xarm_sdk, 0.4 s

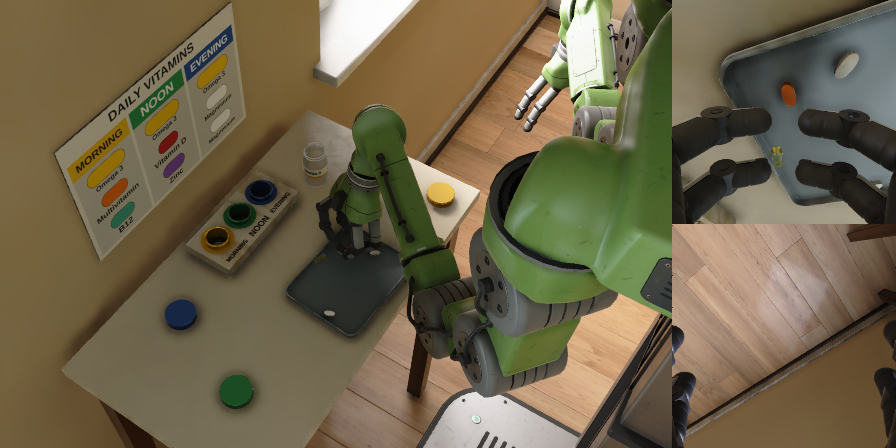R 269 -550 -8, 0 0 -100, 57 82 0, 126, tips 18 -74 147, 18 74 147, -18 74 147, -18 -74 147. L 441 -9 30, 11 22 -97, -91 41 -1, 15, tips 18 15 130, 18 -15 131, -18 -15 131, -18 16 130. Base. Camera 17 667 1144, 33 -50 -80, -84 -54 0
right.set_servo_cartesian([268.6, -549.9, -7.5, 179.9, -0.2, 145.0])
right.set_gripper_position(850)
right.move_thumb(18.4, -73.9, 146.7)
right.move_index(18.4, 73.7, 146.7)
right.move_middle(-18.4, 73.7, 146.7)
right.move_ring(-18.4, -73.7, 146.7)
left.set_servo_cartesian([440.9, -9.2, 30.0, -179.5, 14.2, -113.9])
left.set_gripper_position(99)
left.move_thumb(18.4, 15.4, 130.1)
left.move_index(18.4, -15.3, 130.6)
left.move_middle(-18.4, -15.5, 130.6)
left.move_ring(-18.4, 15.7, 130.2)
base.move(0.0, 0.0, 0.0)

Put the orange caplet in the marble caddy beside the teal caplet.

right.set_servo_cartesian([269.2, -549.9, -7.7, 179.9, -0.2, 145.0])
right.move_ring(-18.4, -73.6, 146.7)
left.set_servo_cartesian([436.8, -10.0, 23.5, -180.3, 13.9, -113.5])
left.set_gripper_position(98)
left.move_thumb(18.4, 15.4, 129.8)
left.move_index(18.4, -15.9, 129.9)
left.move_middle(-18.4, -14.9, 130.3)
left.move_ring(-18.4, 15.1, 130.2)
base.move(0.1, 0.0, 0.0)
